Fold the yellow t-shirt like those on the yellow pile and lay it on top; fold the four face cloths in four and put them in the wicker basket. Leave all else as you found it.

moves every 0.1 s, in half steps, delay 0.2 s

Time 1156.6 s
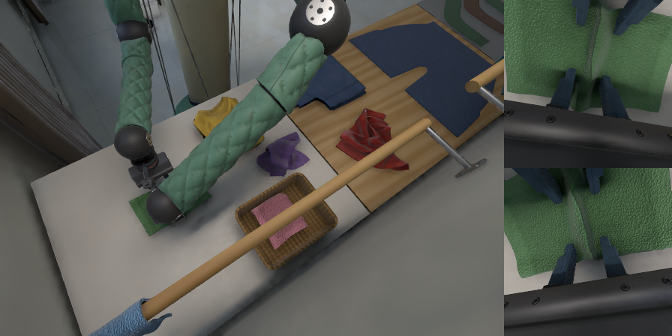C565 R441696319515596477416500446034e404659455 L450696304485596524584500554035e538580368

hold
hold
R500500502500500500495 L500500502498500498494
hold
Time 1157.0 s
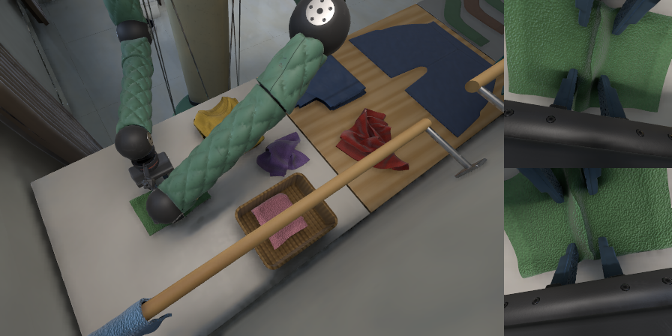C565 R441696319515596476416500446030e404659455 L450696304485596524584500554030e538580368

hold
hold
R498500502500500500494 L499500504500500500495
hold
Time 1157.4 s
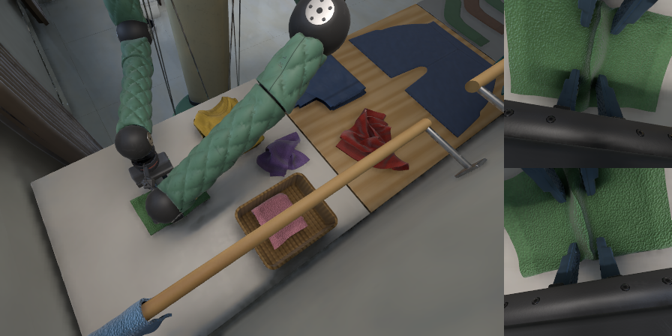C565 R441696319515596476416500446025e404659455 L450696304485596523584500554025e538580368

hold
hold
R500500502500500500494 L500500502500500500494
hold
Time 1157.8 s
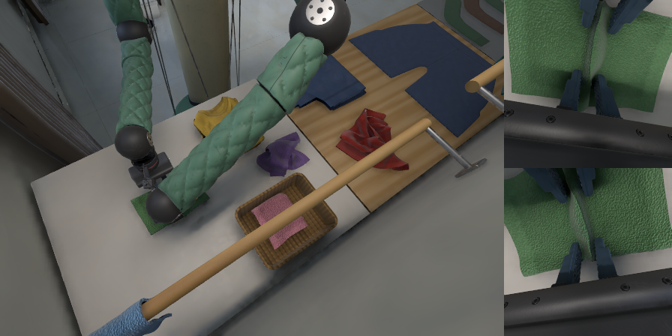C565 R441696319515596476416500446020e404659455 L450696304485596523584500554021e538580368

hold
hold
R497502504502500500492 L498500502500500500492
R497502504502500500492 L498500502500500500492
R499502504502500500494 L500502502500500500494
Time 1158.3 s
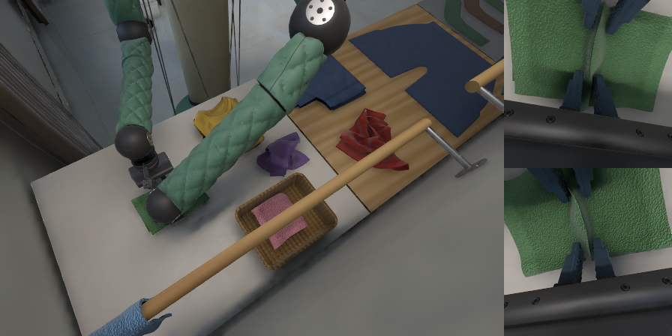C565 R441696319515596476416500446011e405659455 L450696304485596524584500554012e538580368

R499502504500500500494 L500500502498500500494
R497502504500498500495 L500500502498500500494
R497502504500498500495 L500502502498500500495
R497502504502500500495 L500502502500500500495
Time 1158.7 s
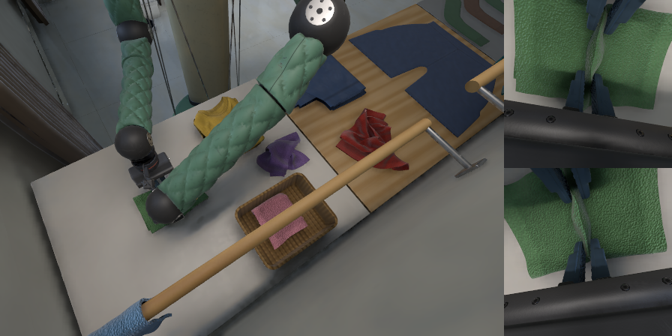C565 R441696319515596476416500446009e404659455 L450696304485596523584500554010e538580368

L500502502500500500495
hold
hold
R499490504 L500488502
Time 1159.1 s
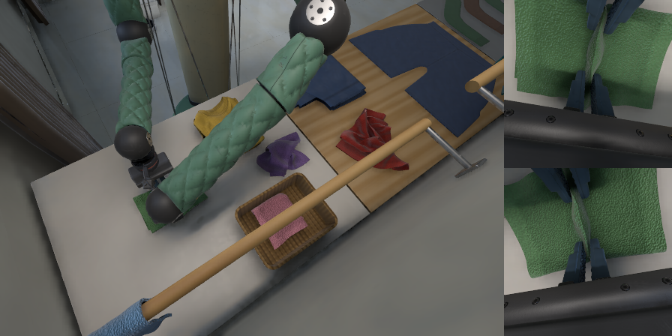C565 R441696319515596477416500446009e405659455 L450696304485596524584500554010e538580368

R499476504 L500476502
R499466504 L500466502
R497462504 L502462502e497482492
R497458504 L502456502
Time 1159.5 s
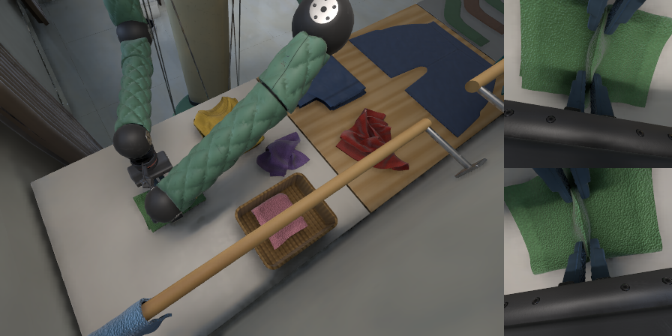C565 R441693319515596477416500446009e405659455 L450694304485596523584500554009e539579368

R499454504 L500452502
R499452504 L500450502
R500452502 L502450500
R500450502500498500500 L502446500
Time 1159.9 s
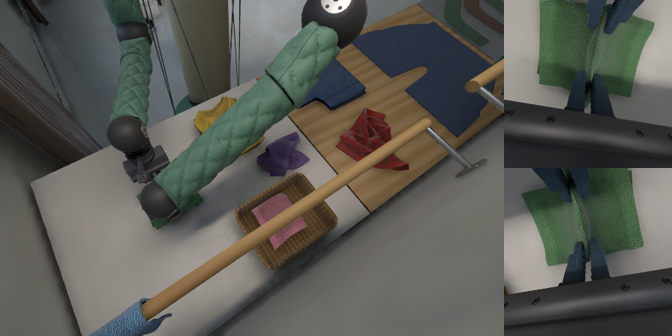C565 R441685319515596477416500446009e405658454 L450685305485596523584500554009e543573366

R500446502500498502500 L502444500500498500500e503476492
R502442502497494504500 L506440503498494502500e519472497
R506436503495490505500 L512434504495490505500e534472501
R510436503495486507500 L519434507493488507500e549474509
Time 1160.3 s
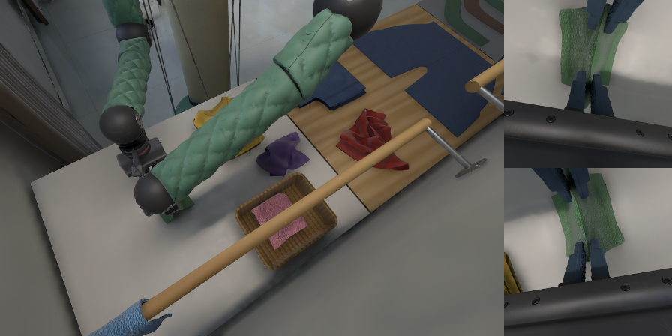C565 R441675319514596477416499445009e405658451 L450675305484596523583501555009e547568365

R512434502492482511500 L523432505493484509500e553476512
R516446500492480511500 L525442506493482509500e552484516
R516460500493480509500 L527456506493480509500e550488517
R518470499495482507500 L529466506493480509500
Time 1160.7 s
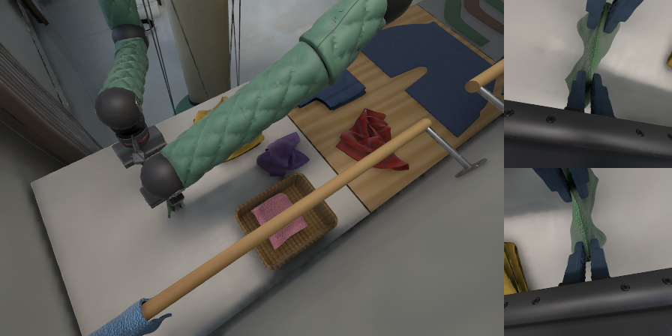C565 R443662319511596473423491437009e403657447 L454662306477596517578508563009e558560367

R519476497493482507500 L530474504493480507500
R523480497493478507500 L534480505493478507500
R527482496493478507500 L538480503493478507500
R533482495493476505500 L544480504493476507500
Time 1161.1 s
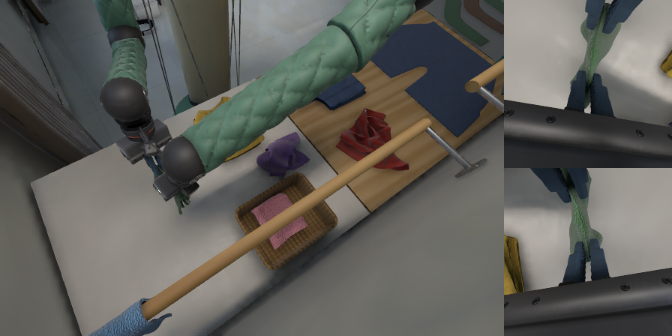C565 R448656318510595470432484428009e401656443 L460657307470595508568515572009e571557371

R535482493493476505500 L546482502491476505500e545492525
R538484491493474505500 L550484501491474505500e543492524
R540486489491474505500 L550484501493474505500e543494526
R544488486491474505500 L554486502493474503500
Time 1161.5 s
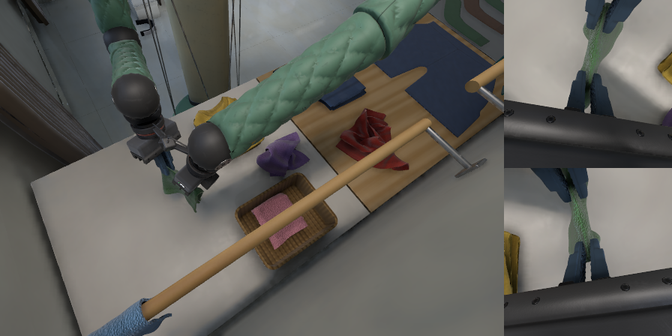C565 R456653316511594467448477418009e399654438 L471653307465594496552523582009e585553379

R546488486491472505500e507484463 L557486500492472503500
R549488485492472503500 L557486500492472503500
R549490485492472503500 L557488500492472503500
R549490483492472503500 L559490500492472503500
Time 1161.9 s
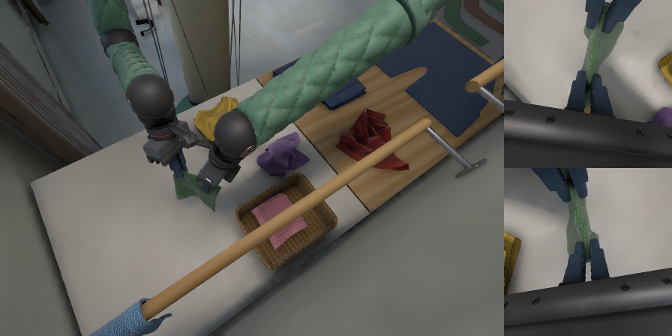C565 R465651314515592464462472412008e399653434 L481651307464592486538528588009e593552384

R549492483492472503500 L557492500490472503500
R549494483492472501500 L555494498490472501500e529500526
R549496483492472501500 L553494497492472501500
R547496482492472501500 L553496497492472501500
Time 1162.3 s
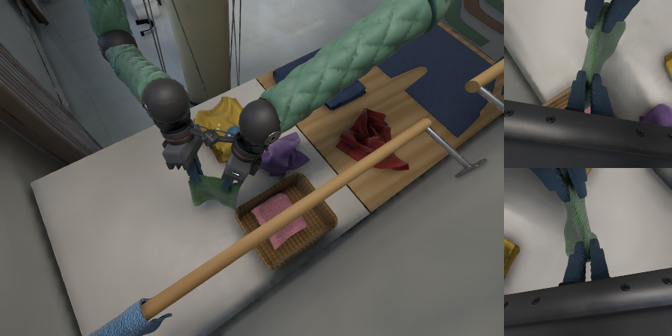C565 R477650309521590462483465408008e399649427 L494650306467590472518535592009e604551394

R547496482492474501500 L550498501492474501500
R549498483492472501500 L550498501492472499500
R551498483490472501500e517480466 L554498502490470499500
R551500483490472499500 L552498501490472499500
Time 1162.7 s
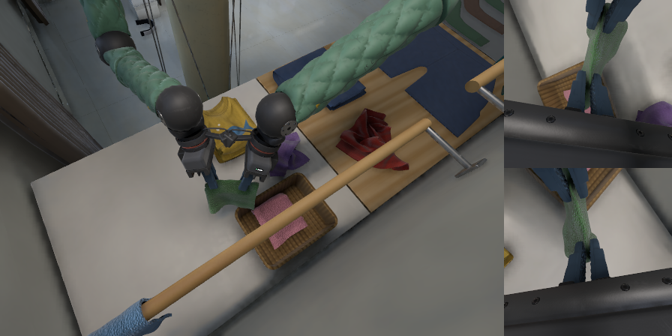C565 R488649305528588462501460408008e400646420 L506650306472588462499540592009e611552401

R553498483490472499500 L554498502492472499500
R553498481492472499500 L551498499492472499500
R551500481492474499500 L549500499492472497500e510510516
R549498479492474497500 L547500495492474497500
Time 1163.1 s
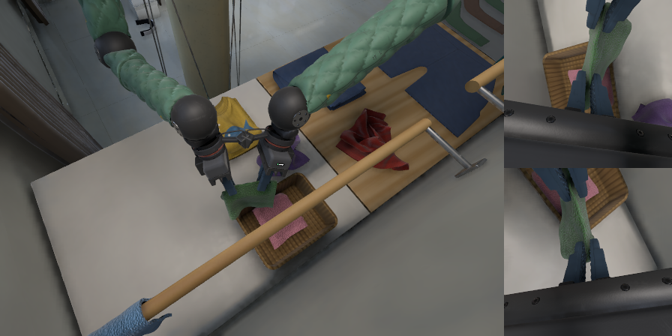C565 R498650302535586462516455412008e402644417 L515650305480586453484544588009e615554406

R547498478492476497500 L544498492492476497500
R546500476492478497500 L542500490492478497500
R542500474492480499500 L540500488494480497500
R536500473494484497500 L535498483494484497500
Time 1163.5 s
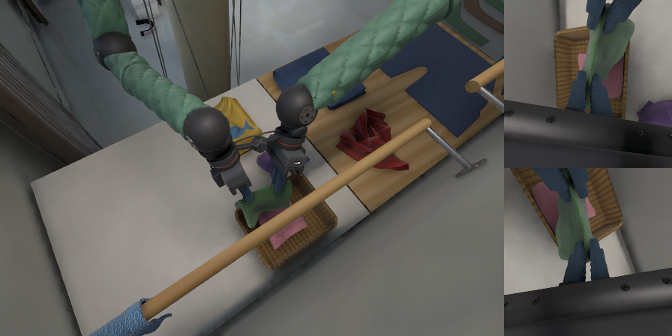C565 R510651297543583466531450419008e406638409 L526651303492583445469550581009e618556411

R534498471494486497500 L533500480494486497500
R531502470494488497500 L529502478496488497500
R529502468494490499500 L528504476496488497500
R527506467496492499500e541466469 L526506475496490497500
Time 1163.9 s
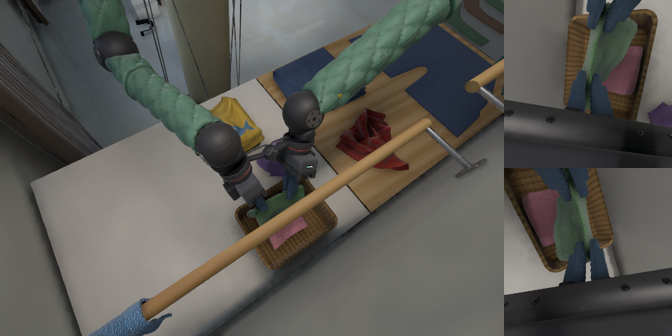C565 R518651291548581467539447425008e410633403 L534652299498582442461553576009e618558412

R527506465496492497500 L524508473496492497500
R527510467496492497500 L526508471496492497500
R523510467496494499500 L524508473496494497500
R523508469496496499500 L522510475496494497500e482510481
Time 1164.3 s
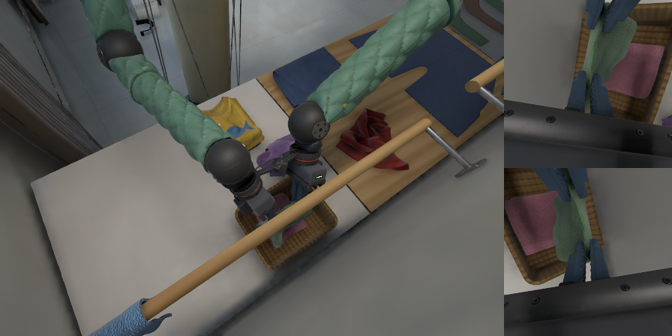C565 R524654284551580469542445428008e416628399 L539654292503580440458555572008e617560411

R520508471496496499500 L520510475e479510477
R516508472 L516508476498496498500e479508477
R514508474498498498500 L515506478
R508502483 L508502487498498500500
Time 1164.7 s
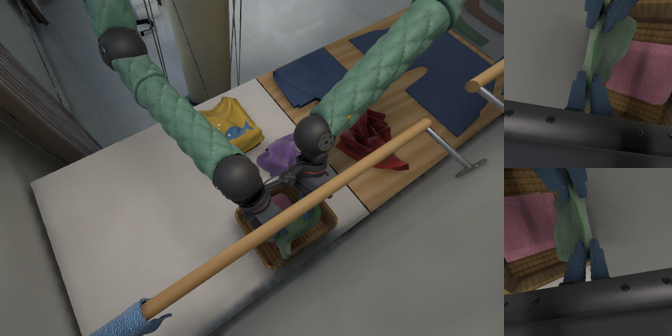C565 R529657277552579469544444430008e421623394 L544657287506579439456557570008e615560409

hold
L497496504
hold
hold
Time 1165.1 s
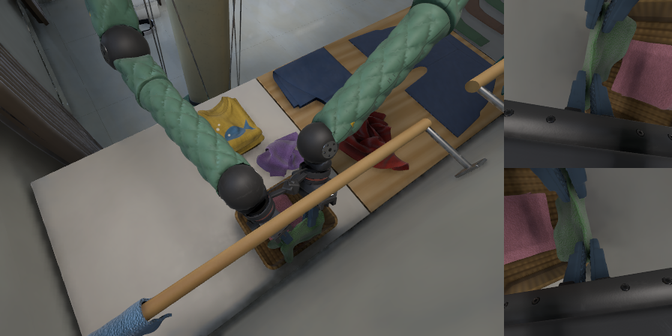C565 R531657275553579469544443430008e423621393 L545658284506579439456557569008e615561408

hold
hold
hold
hold
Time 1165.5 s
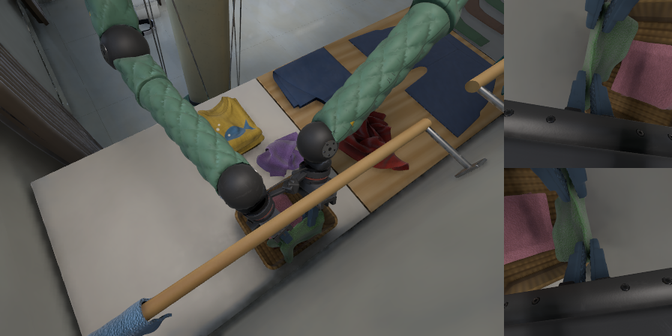C565 R531657275553579469544443430008e423621393 L545658285506579439456557569008e615561408

hold
hold
hold
hold
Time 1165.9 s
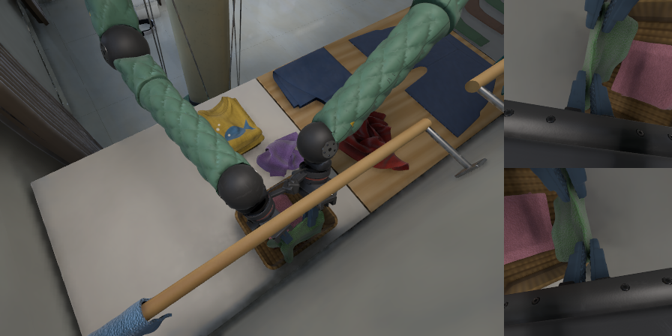C565 R531657275553579469544443430008e423621393 L545658284506579439456557569008e615561408

hold
hold
R501498494498500500500 L503498496
R506502487496500499500 L508500489498498498500
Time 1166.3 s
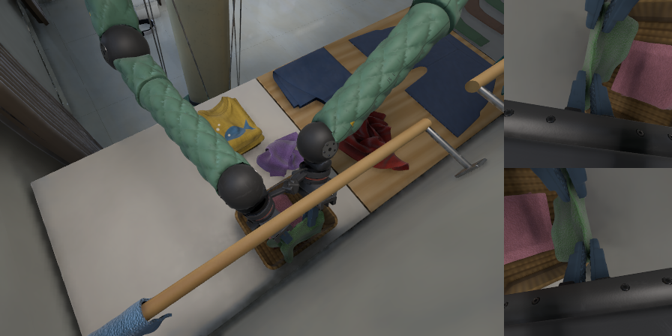C565 R531657275553579469544443430008e423621393 L545658284506579439456557569008e615561408

R508504483 L510502485
R508504483 L510504485
R506504487498500500500 L508506489498500500500
R503506492 L503508492
